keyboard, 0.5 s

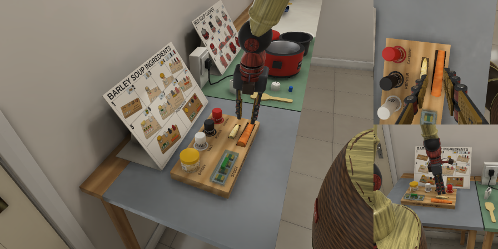R 152 500 659, 1 99 17, 95 4 -31, 32. Camera 618, -6 62 78, 100 9 0

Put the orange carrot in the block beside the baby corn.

> a27 r57 w4 i13 q10 l3 z28
